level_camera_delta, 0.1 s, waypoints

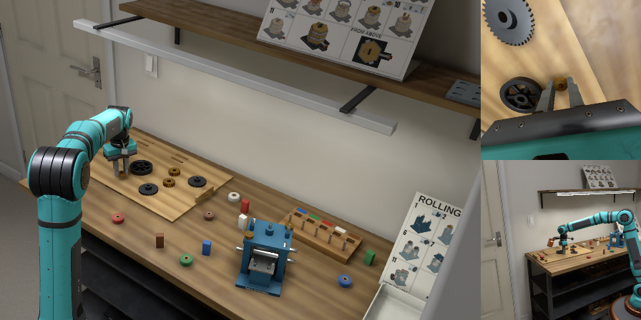R -355 973 1407, 0 100 0, -80 0 -60, 24. Base. Camera 1014, 5 53 85, 100 -9 0

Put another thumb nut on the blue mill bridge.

R514472490500500500476 B500500500
